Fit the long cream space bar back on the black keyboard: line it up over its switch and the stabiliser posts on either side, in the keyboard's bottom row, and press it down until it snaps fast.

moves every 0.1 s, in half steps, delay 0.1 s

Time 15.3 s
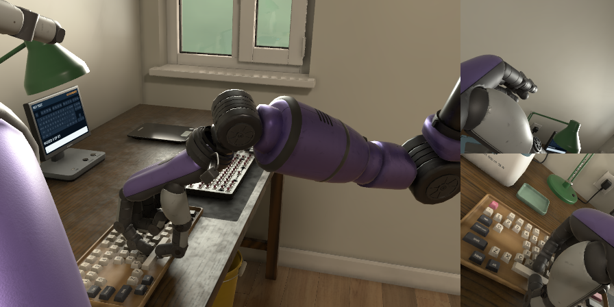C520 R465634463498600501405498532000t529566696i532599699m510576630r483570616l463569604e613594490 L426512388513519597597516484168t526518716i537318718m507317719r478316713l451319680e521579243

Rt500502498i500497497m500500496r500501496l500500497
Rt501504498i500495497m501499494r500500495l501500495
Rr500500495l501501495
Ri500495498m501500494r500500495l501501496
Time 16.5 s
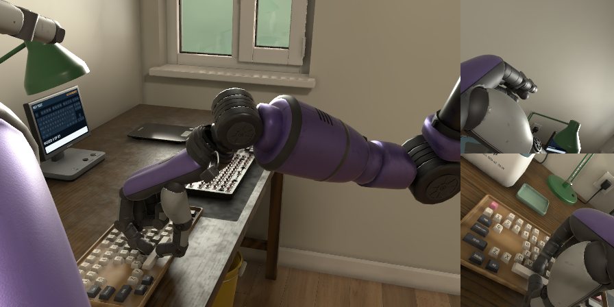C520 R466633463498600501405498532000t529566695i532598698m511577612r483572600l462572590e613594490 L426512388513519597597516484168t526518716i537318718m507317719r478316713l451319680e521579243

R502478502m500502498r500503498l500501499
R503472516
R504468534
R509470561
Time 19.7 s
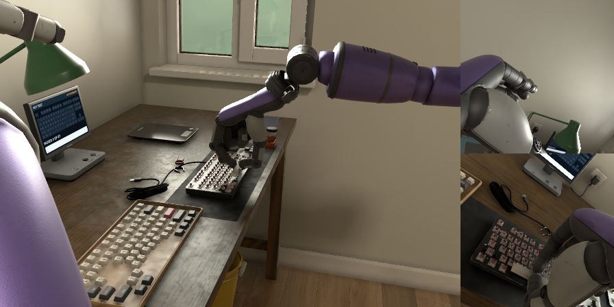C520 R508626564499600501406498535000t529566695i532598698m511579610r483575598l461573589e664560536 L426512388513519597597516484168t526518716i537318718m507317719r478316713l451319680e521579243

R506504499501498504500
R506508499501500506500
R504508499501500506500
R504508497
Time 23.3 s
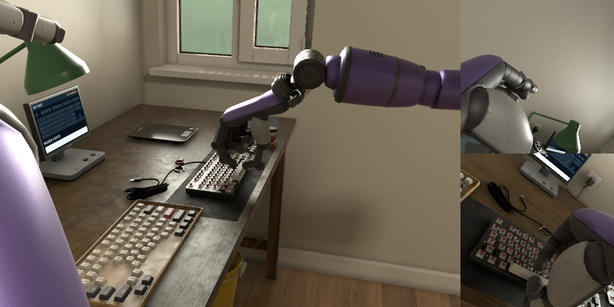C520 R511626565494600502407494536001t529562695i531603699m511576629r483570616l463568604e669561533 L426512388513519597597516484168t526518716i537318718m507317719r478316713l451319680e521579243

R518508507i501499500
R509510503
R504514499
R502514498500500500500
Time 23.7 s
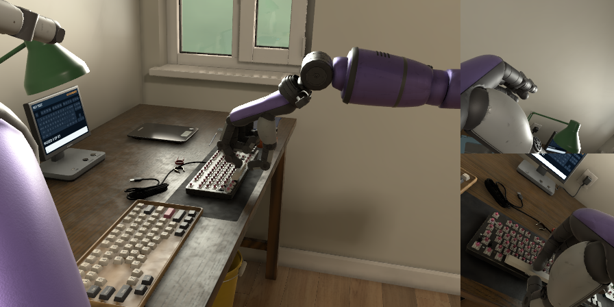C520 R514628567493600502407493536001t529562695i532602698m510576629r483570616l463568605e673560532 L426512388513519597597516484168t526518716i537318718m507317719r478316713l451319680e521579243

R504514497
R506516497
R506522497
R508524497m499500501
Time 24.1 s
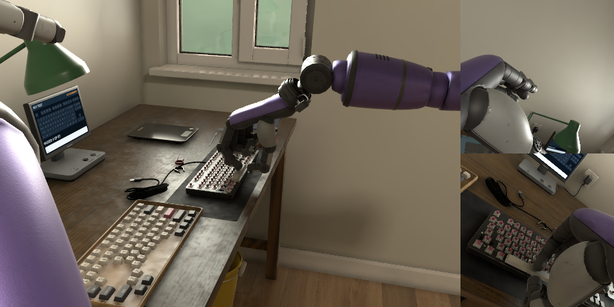C520 R513629567492600502407492536000t529562695i532601697m510576629r483570616l463568605e673561532 L426512388513519597597516484168t526518716i537318718m507317719r478316713l451319680e521579243

R508526497
Ri499502503
Ri498503504m499501500
Ri498503505
Ri498504505m498501500
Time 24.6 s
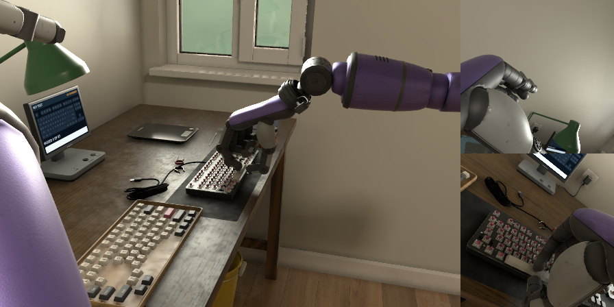C520 R513630568491600502407491536000t529563695i532600695m509576629r483570616l463568605e673561531 L426512388513519597597516484168t526518716i537318718m507317719r478316713l451319680e521579243

R508510497500500498500i498504506
R504488499500500500500i498505506m497500501
R506462499501500506500t500491500i497515504
R510436498504500513500t500483501i496522500m497500501
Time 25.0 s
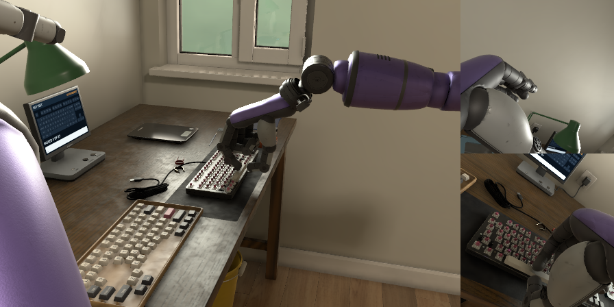C520 R513628568490599502407490536001t529562695i532604701m507576630r483570616l463568605e674561531 L426512388513519597597516484168t526518716i537318718m507317719r478316713l451319680e521579243

R521424492506500519500i500516498
R533428490506500521500t499492500i503503497m498501501
R543436488504500522500i504495498
R550444487504500520500i504496499
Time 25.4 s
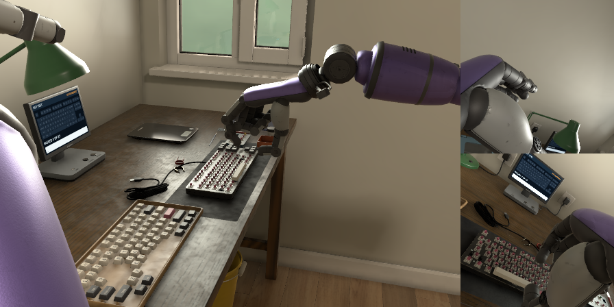C520 R517611567474596507410474535026t529546696i533621699m505576630r483571616l463568605e685560525 L426512388513519597597516484168t526518716i537318718m507317719r478316713l451319680e521578243

R552454484503500518500
R548466487503500514500i501499499
R535480492501500508500i499499499
Ri498499500
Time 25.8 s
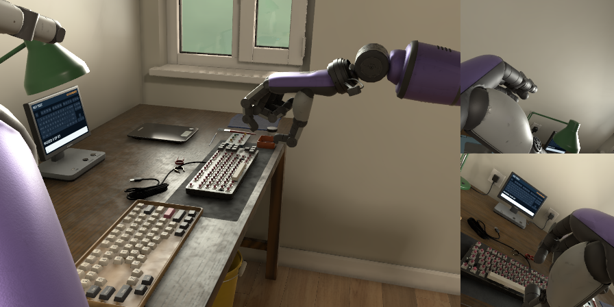C520 R527601564461592511415460534025t528546696i536618698m505576630r483571616l463568605e702558512 L426511388513519597597516484168t526518716i537318718m507317719r478316713l451319680e521578243

Ri498500500
Ri498500500
hold
hold
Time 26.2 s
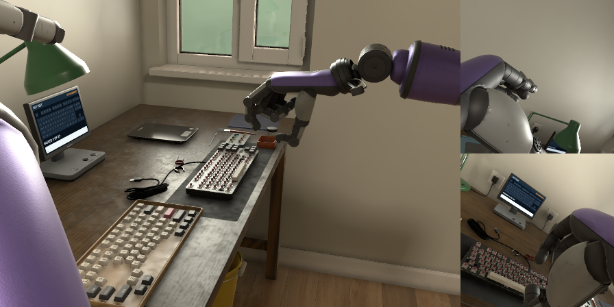C520 R528601564462592510415461534025t528546696i533619698m505576630r483571616l463568605e703557511 L426512388513519597597516484168t526518716i537318718m507317719r478316713l451319680e521579243

hold
Ri499499500
hold
R504498499
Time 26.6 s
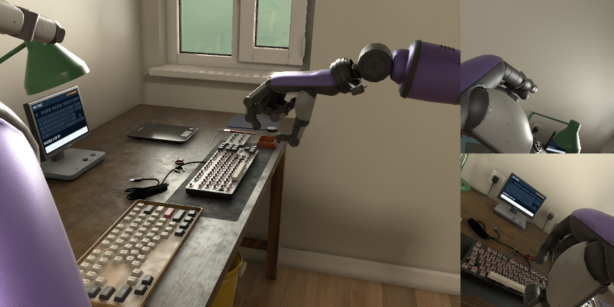C520 R528601564462592510415461534025t528546696i533619698m505576630r483571616l463568605e703557511 L426512388513519597597516484168t526518716i537318718m507317719r478316713l451319680e521579243

hold
hold
Ri499499500
hold
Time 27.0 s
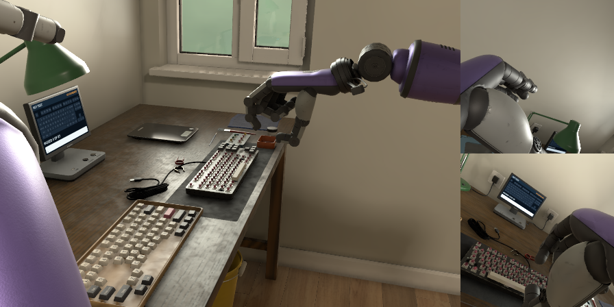C520 R528601564462592510415461534025t528546696i533619698m505576630r483571616l463568605e703557511 L426512388513519597597516484168t526518716i537318718m507317719r478316713l451319680e521579243

hold
hold
Rm501500500
hold
hold
hold
Ri499499499
hold
hold
Ri499499500
hold
hold
hold
hold
hold
hold
hold
Rm500501500
hold
Ri499499499
hold
Rm501500501
Ri499499500
hold
Ri498498500m500501501
hold
hold
hold
hold
hold
hold
hold
hold
hold
hold
hold
hold
Rm499501501
Ri500498499
hold
hold
hold
hold
hold
hold
hold
hold
hold
hold
hold
hold
hold
hold
hold
hold
Rm499501501
hold
hold
hold
hold
Ri500498500
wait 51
Rm500501501
hold
hold
hold
hold
hold
hold
hold
hold
hold
hold
Ri499498499
hold
hold
Rm500501501
done
